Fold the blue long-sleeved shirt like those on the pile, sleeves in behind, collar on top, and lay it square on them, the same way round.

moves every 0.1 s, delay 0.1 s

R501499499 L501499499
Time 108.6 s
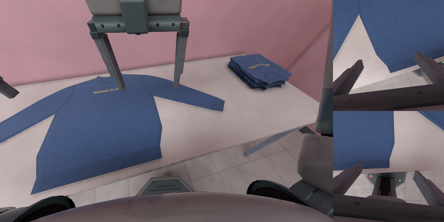C552 R492549305500600500600500507128e575485320 L384553301500600500600500506128e353495222 E496552

E490497
E465490
E432480
E401471
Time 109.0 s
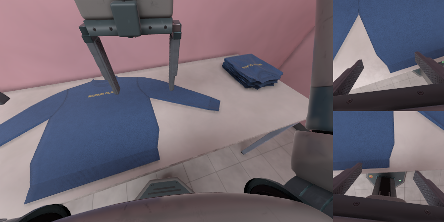C551 R486549304500600500599500514128e569485324 L379554292500600500599500514128e354496211 E492550

E384466
E386467
E407473
E441483
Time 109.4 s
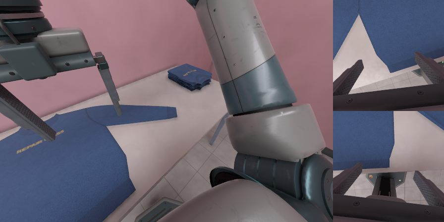C543 R455552287500600500583500556128e519488342 L364557228500600500583500556128e377499145 E466543

hold
hold
hold
hold
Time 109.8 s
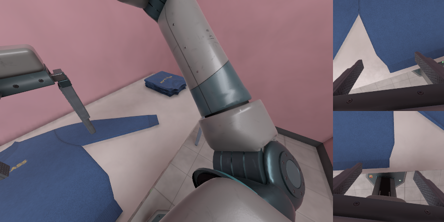C541 R446553279500600500573500568128e501489343 L365558207500600500573500568128e391500127 E457540

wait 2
E501500
E514502
E540504
E572508
E604512
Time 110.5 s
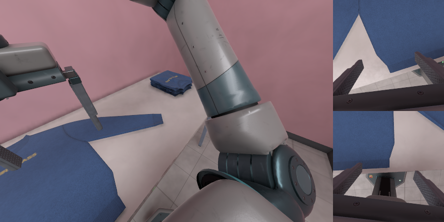C542 R453553286500600500581500558128e517489342 L363558225500600500581500558128e379499142 E465541

E631515
E649517
E657517
E654517
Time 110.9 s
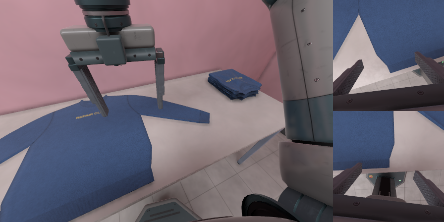C545 R494552304500600500600500503128e578488316 L386556304500600500600500503128e353498226 E498545

E641515
E618513
E587510
E552506
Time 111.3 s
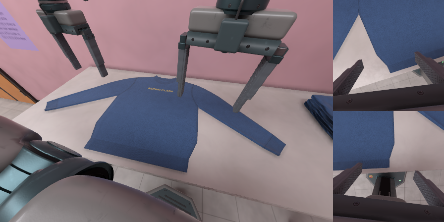C549 R535550298500600500587500451128e613486265 L442555354500600500587500451128e373496304 E529548

hold
hold
hold
hold
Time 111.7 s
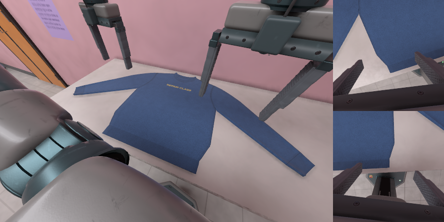C549 R541550295500600500583500444128e616486255 L453555358500600500583500444128e380496315 E534549

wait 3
B500500504
B500501512
B501502521
B501503529
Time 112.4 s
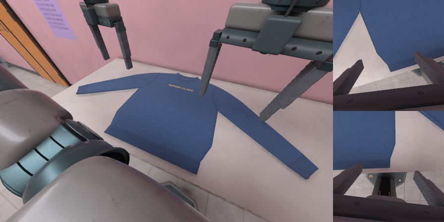C549 R541550295500600500583500444128e616486256 L453554359500600500583500444128e380496316 E534549

B501504537
B501504545
B501505552
B501506559
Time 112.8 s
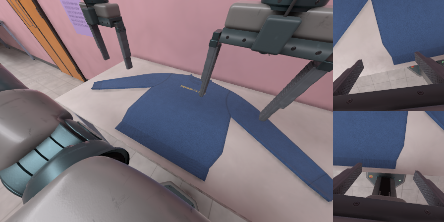C549 R541550295500600500583500444128e617486253 L453555359500600500583500444128e382496318 E534549

B501506565
B501506571
B501507575
B502508579
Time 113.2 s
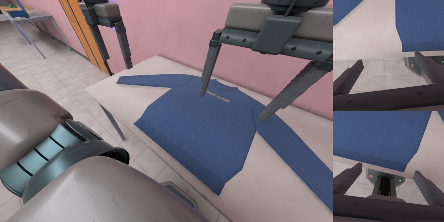C549 R541550295500600500583500444128e616486255 L453555358500600500583500444128e380496316 E534549

B502508581
B502508584
B501508585
B501508585
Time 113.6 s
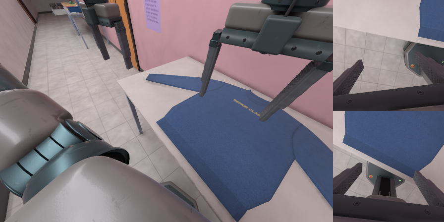C549 R541550295500600500583500444128e616486255 L453555358500600500583500444128e380496315 E534549

B501508584
B502508583
B502508581
B502508577
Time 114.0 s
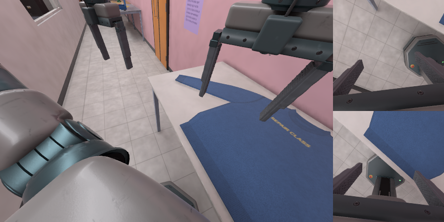C549 R541550295500600500583500444128e616486255 L453555358500600500583500444128e380496315 E534549

B501507573
B501506568
B501506562
B501505555
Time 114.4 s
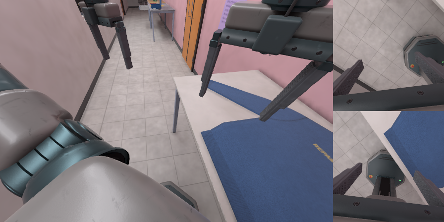C549 R541550295500600500583500444128e616486255 L453555358500600500583500444128e381496316 E534549

B501505549
B501504542
B501503533
B501502525
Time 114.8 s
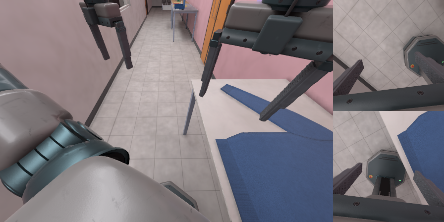C549 R541550295500600500583500444128e616486255 L453555358500600500583500444128e381496315 E534549

B500501516
B500501508
hold
hold
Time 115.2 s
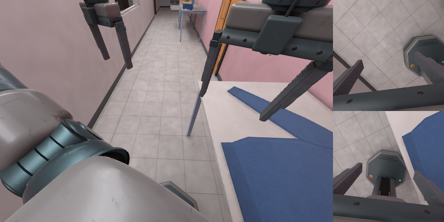C549 R541550295500600500583500444128e616486255 L453554358500600500583500444128e381496316 E534549

hold
hold
hold
E488499
E462498
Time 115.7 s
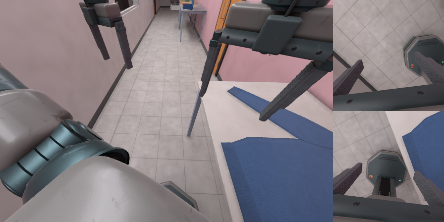C549 R541550295500600500583500444128e616486256 L452555358500600500583500444128e380496315 E534549

E428496
E395495
E371494
E359493
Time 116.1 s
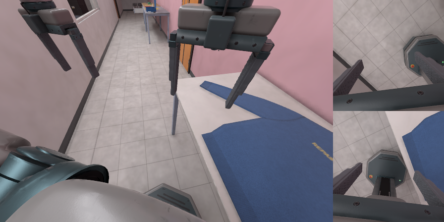C548 R519550303500600500596500471128e603486288 L416555337500600500596500471128e360497274 E517548

E361493
E378494
E407496
E443497
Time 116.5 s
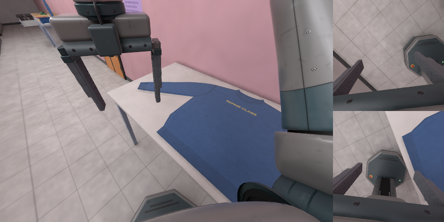C547 R476551300500600500596500527128e555487332 L371556273500600500596500527128e357497190 E484546

hold
hold
hold
hold
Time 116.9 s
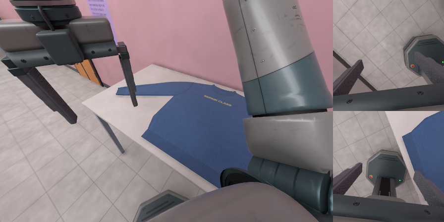C546 R466551295500600500591500541128e539487338 L366556254500600500591500541128e364497169 E476546

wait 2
R508500508500503500460
R516501518500506500460
R527503531501509500465
R534505540501511500500e542511513
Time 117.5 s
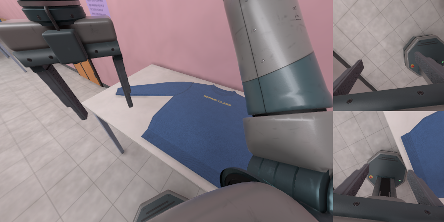C546 R469552299500600500593500537088e545489341 L366556254500600500591500541128e365497169 E476546

R538506544501513500500e547512512
R539507545501514499500e548514511
R539507545501513499500e546516510
R538508546502513499500e545517508
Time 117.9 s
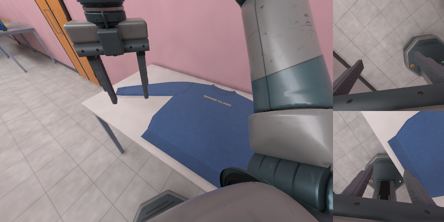C546 R481554314500600501597499523075e561493344 L366556254500600500591500541128e364498169 E476546

R538508546502513499500e545518507
R539509546502513500500e544519505
R539510546502512499500e542520504
R539510546501512500500e540521502
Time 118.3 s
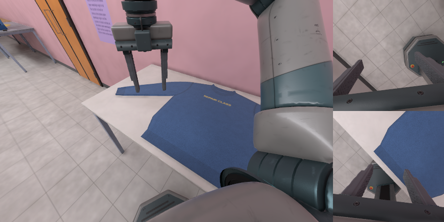C546 R493557330501600502600499507075e577500346 L366556254500600500591500541128e364498169 E476546

R538511546501512499500e538521501
R538511546502512499500e536521500
R538512545502511499500e534521499
R538512545502511500500e532521498
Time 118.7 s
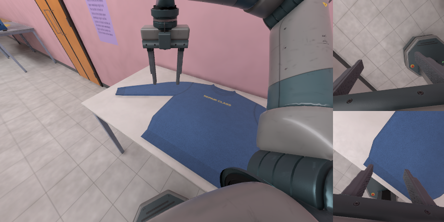C546 R506561346502600503600498493075e590507346 L366556254500600500591500541128e364498169 E476546

R538512545502510500500e531520497
R538512545502510499500e528519497
R538513545502510499500e525519497
R538514545502510499500e523519497
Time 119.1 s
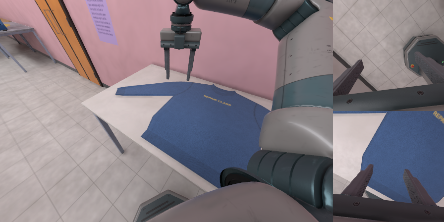C546 R519565362503600503598498481075e600514345 L366556254500600500591500541128e364498169 E476546

R538515545502509500500e520518497
R538515545502509500500
R537516544502509500500
R537517544502509499500
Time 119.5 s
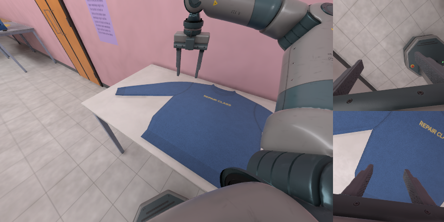C546 R531571377503600504595499470075e608521344 L366556254500600500591500541128e364498169 E476546

R536518544502509499500
R536519544502508499500e509513499
R536519544502508500500e507510499
R536520543502508500500e505510500
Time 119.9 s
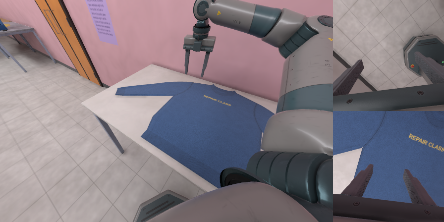C546 R544577393504600505592498461075e611526343 L366556254500600500591500541128e364498169 E476546

R535520543502508500500
R535521543502507500500
R535522543502507500500
R534522543503507500500
